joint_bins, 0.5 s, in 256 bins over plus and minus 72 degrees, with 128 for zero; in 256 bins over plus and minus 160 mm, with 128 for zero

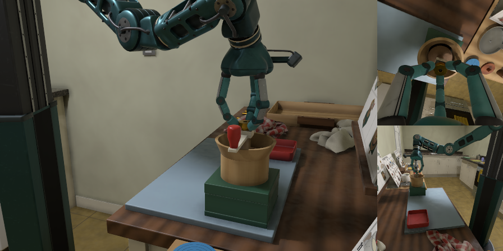R joints 45 51 57 43 -112 93, 508 -324 213, 0 0 -100, -53 -85 0, 26, tips 0 -22 153, 19 11 153, -18 10 153. Torso joints 825. Base. Camera 410 -966 380, -3 96 -27, 100 2 -2

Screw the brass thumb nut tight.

128 122 140 127 137 148 11 128 152 114 102 113 108 154 113 106 128 128 128 128
